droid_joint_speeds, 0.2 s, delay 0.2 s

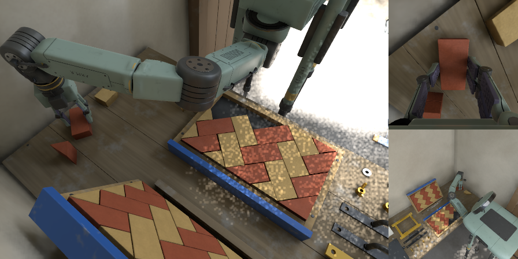R joints -6 109 90 71 72 96 56, 741 -316 890, -1 -1 -100, -85 53 0, 50. Torso joints 547. Base. Camera 851 210 1454, -43 -33 -84, -60 80 -1

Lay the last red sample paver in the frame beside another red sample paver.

[-0.06, 0.20, -0.14, -0.05, -0.15, 0.20, -0.10, 0.65, 0.000, 0.000, 0.000, 0.00]
